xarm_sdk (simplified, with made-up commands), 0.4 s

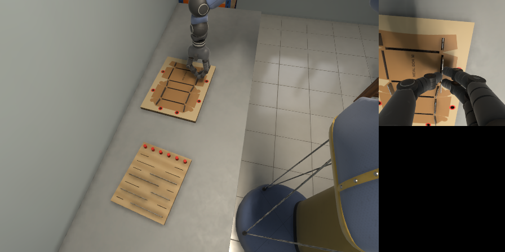R 662 -541 65, 1 6 -100, -100 9 0, 0, tips 0 -10 176, 15 10 177, -15 10 177. Base. Camera 495 257 904, 14 -48 -86, -97 -22 -4
arm.set_servo_cartesian([661.8, -541.5, 65.3, -179.8, 3.7, -95.0])
arm.set_gripper_position(0)
arm.move_thumb(0.0, -10.4, 175.7)
arm.move_index(15.2, 9.7, 177.4)
arm.move_middle(-15.2, 9.7, 177.4)
base.move(0.0, 0.0, 0.0)

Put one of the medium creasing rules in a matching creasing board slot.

arm.set_servo_cartesian([661.9, -542.8, 65.1, -180.0, 3.2, -95.1])
arm.move_thumb(0.0, -2.6, 172.5)
arm.move_index(15.2, 3.6, 175.1)
arm.move_middle(-15.2, 4.4, 175.3)
base.move(0.0, -0.1, 0.0)
